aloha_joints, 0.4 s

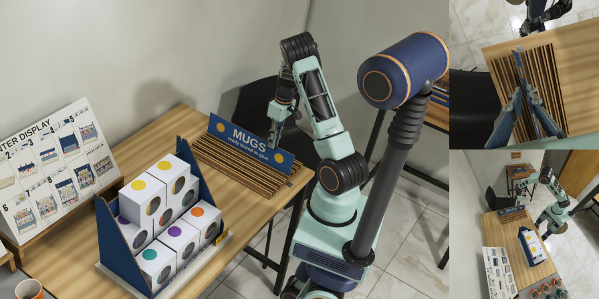R joints 32 44 -30 103 34 46 -67, 326 -381 107, 2 8 -100, 23 97 8, 13. Torso joints 443. Base. Camera -36 1201 1388, 25 -72 -64, -91 -40 9
[0.555, 0.766, -0.516, 1.796, 0.595, 0.795, -1.169, 0.09, 0.443, 0.000, 0.000, 0.000]

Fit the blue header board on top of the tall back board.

[0.567, 0.791, -0.496, 1.801, 0.612, 0.762, -1.181, 0.09, 0.443, 0.000, 0.000, 0.000]
